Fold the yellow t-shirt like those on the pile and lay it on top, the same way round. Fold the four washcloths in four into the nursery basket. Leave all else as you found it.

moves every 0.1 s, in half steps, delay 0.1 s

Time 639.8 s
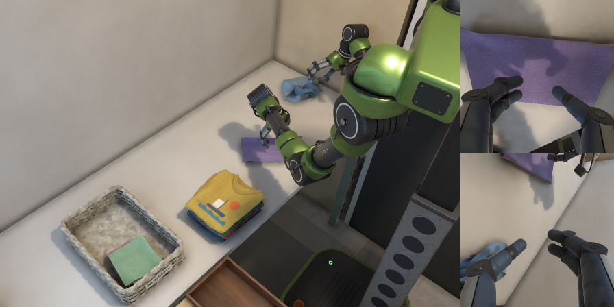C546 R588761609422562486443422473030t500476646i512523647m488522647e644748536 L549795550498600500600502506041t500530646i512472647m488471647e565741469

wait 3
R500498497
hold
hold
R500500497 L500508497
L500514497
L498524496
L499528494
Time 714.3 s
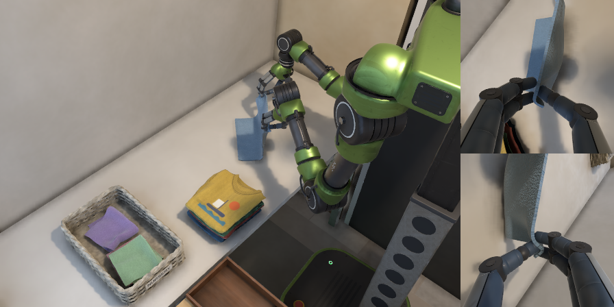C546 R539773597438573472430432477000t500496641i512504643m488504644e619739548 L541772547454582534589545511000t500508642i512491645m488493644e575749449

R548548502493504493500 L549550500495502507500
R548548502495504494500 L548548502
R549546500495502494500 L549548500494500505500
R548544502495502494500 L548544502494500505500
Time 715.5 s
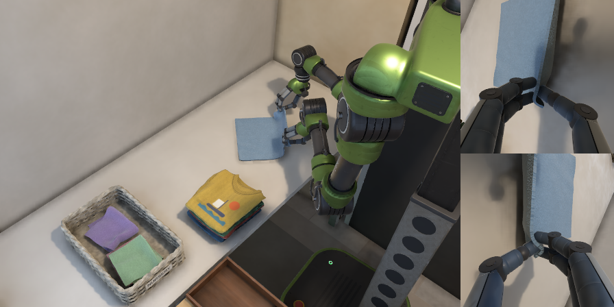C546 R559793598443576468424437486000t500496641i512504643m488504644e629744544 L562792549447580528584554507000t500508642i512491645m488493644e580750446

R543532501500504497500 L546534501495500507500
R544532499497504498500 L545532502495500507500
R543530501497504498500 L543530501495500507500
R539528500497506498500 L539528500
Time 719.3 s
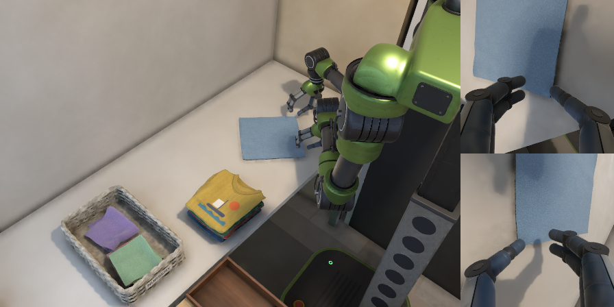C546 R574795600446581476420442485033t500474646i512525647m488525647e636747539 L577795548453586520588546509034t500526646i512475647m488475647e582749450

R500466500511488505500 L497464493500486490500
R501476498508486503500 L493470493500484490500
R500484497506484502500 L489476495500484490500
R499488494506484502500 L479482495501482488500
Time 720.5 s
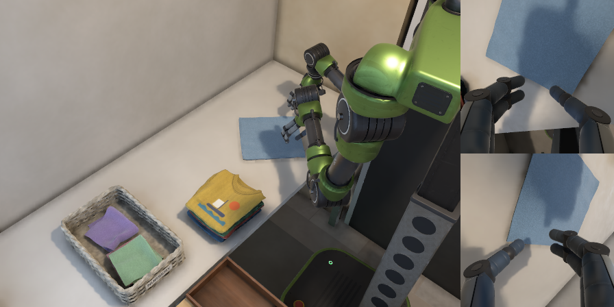C546 R573787596454585474429447454035t500473646i512525647m488526647e637748535 L563785547465593507587530540035t500526646i512474647m488475647e578748453

R495494472515474493500i500501500 L424490508502466490500t500501500m500499500
R495496472515472493500 L423490509502464490500
R496496471515472493500 L424492510504464488500
R497498469514472490500 L428492513502464490500
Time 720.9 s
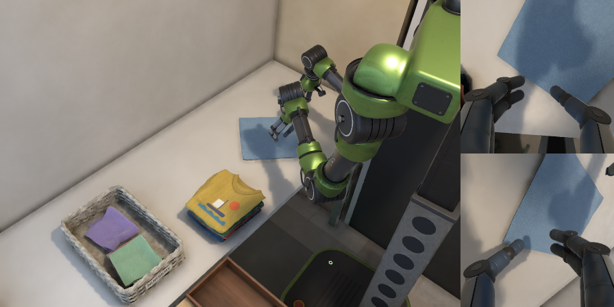C546 R573787592460588475434454441036t500473646i512526647m488526647e637749532 L552783548470595502580524556036t500527646i512474647m488474647e575747456

R496496471516474492500 L432494513502464490500
R495496472515474493500 L435494516502466490500
R497498473515474493500 L441496517502466490500
R497498473513472492500 L447496519504466491500
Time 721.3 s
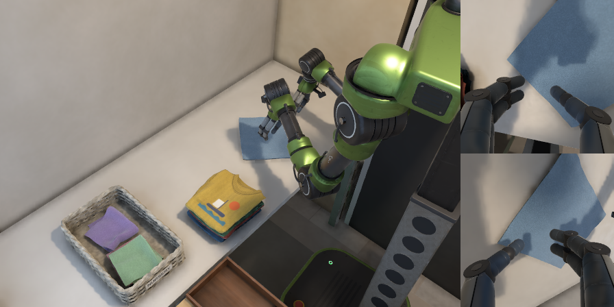C546 R572786588468592477441461429036t500473646i512526647m488526647e638749529 L541783551475597498569519570036t500527646i512474647m488474647e571746460

R498500474513472492500 L456498521504466491500i500499500
R499500477513472492500 L464500524504466491500
R500502476515472493500 L467502526504466491500
R500504476515468493500 L470508528504464491500
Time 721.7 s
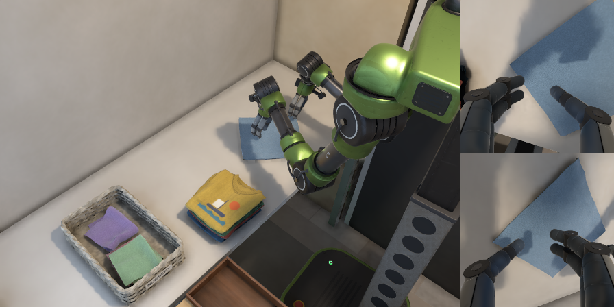C546 R572786585475595479451469418036t500473646i512526647m488526647e639750526 L534782554481598496556514581036t500527646i512474647m488474647e567744464

R498506474515466493500 L474512530504462491500
R500508476514464490500 L475516532504460491500
R498510474514462490500 L476520534504458491500
R500512476515462489500 L476522534504458491500
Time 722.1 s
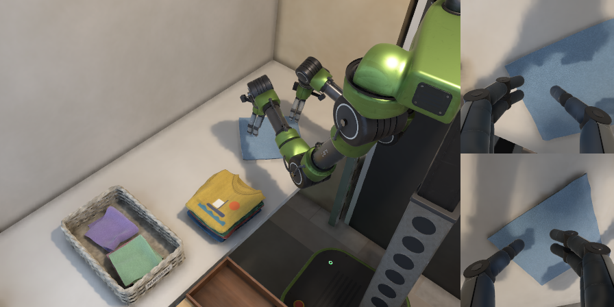C546 R572787581483597483465477409036t500473646i512526647m488526647e641750523 L530784559487599494540510591037t500527646i512473647m488474647e565742467

R501514474515462489500 L479526534504458491500
R500514476516462492500 L480526532506458492500
R500516476514462490500 L483526532506460492500
R502514477513464492500 L484524530505462493500
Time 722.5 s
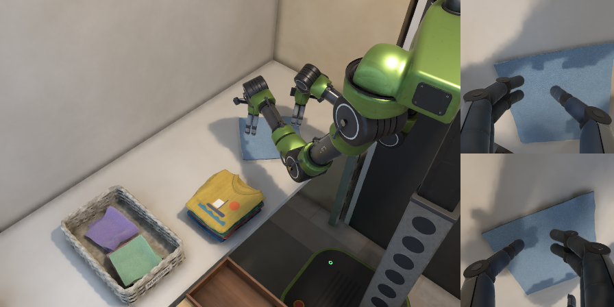C546 R572789578491599488484486402036t500473646i512526647m488526647e643751521 L527788564494600494519507598037t500527646i512473647m488474647e562740471

R502514480513468492500 L486524527505466493500
R501512481510472492500 L488522524503470495500
R500510486509478494500 L491518520503474495500
R501508488508482496500 L492514514502480497500
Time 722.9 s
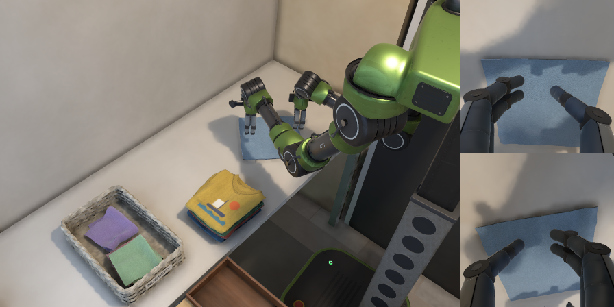C546 R572792575497600493500493400036t500473646i512526647m488526647e646751518 L524792569499600495501505600037t500527646i512473647m488474647e561738475

R501506491505488496500 L496510509502486497500
hold
hold
L500502500
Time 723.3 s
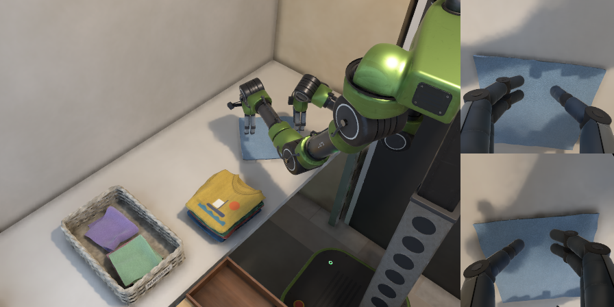C546 R572792574500600496506496400036t500473646i512526647m488526647e648751517 L524793570501600496493504600037t500527646i512473647m488474647e560736476

hold
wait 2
R500508497 L501506498
R501516496502498501500 L500512497
R499528494 L498524496502500501500
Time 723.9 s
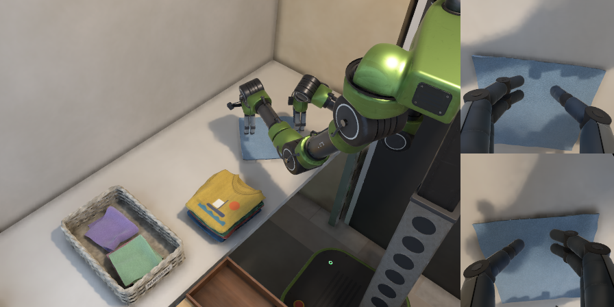C546 R572793574500600496506496400036t500473646i512526647m488526647e648751517 L524794571501600496493504600037t500527646i512473647m488474647e560736476

R499538492503500500500 L498532496
R497542493503500500500 L499536494503500500500
R497542493 L498536496
R501534496 L498530496
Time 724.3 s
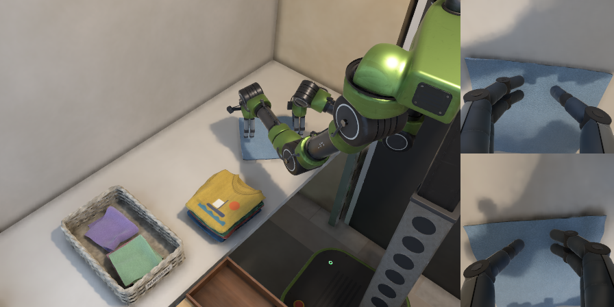C546 R572798573500600497507497400036t500473646i512526647m488526647e648751517 L523798570501600497493503600037t500527646i512473647m488474647e560737476

R500528497502500501500 L500526497502500501500
R501522498 L501520498
R501518498 L501518498
R501516498 L501516498
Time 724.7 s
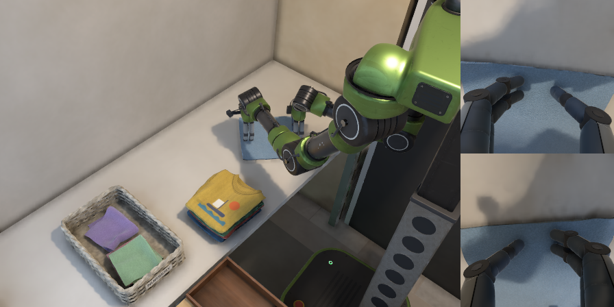C546 R571803573500600497507497400036t500473646i512526647m488526647e649751517 L523803570501600497493503600037t500527646i512473647m488474647e560737476

R501514498 L501512498
R501510498 L501510498
R501508498
Rt500499500 L501506498
